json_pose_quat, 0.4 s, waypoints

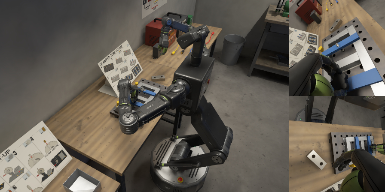R 372 -299 1074, 43 -11 -89, -58 73 -37, 50, tips 15 14 124, 24 79 126, 7 79 126, -10 40 66, -21 39 59. L 350 164 937, 0 -1 -100, -19 98 -1, 29, tips 16 -23 124, 24 -70 126, 6 -65 125, -10 -43 56, -22 -42 51. Base. Camera -221 1087 1892, 36 -67 -65, -88 -47 1
{"right": {"position": [0.372, -0.299, 1.074], "rotation": [0.187, -0.344, 0.911, -0.133], "gripper": 0.050, "thumb": [0.015, 0.014, 0.124], "index": [0.024, 0.079, 0.126], "middle": [0.007, 0.079, 0.126], "ring": [-0.010, 0.040, 0.066], "little": [-0.021, 0.039, 0.059]}, "left": {"position": [0.350, 0.164, 0.937], "rotation": [0.001, 0.095, -0.995, 0.004], "gripper": 0.029, "thumb": [0.016, -0.023, 0.124], "index": [0.024, -0.070, 0.126], "middle": [0.006, -0.065, 0.125], "ring": [-0.010, -0.043, 0.056], "little": [-0.022, -0.042, 0.051]}, "base": [0.000, 0.000, 0.000]}

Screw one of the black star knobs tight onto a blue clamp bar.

{"right": {"position": [0.372, -0.298, 1.075], "rotation": [0.187, -0.343, 0.911, -0.133], "index": [0.024, 0.080, 0.126], "middle": [0.006, 0.080, 0.126]}, "left": {"position": [0.356, 0.154, 0.937], "rotation": [0.003, 0.095, -0.995, 0.000], "gripper": 0.034, "thumb": [0.016, -0.019, 0.123], "index": [0.024, -0.074, 0.125], "middle": [0.005, -0.068, 0.125], "ring": [-0.010, -0.042, 0.056], "little": [-0.021, -0.042, 0.051]}}
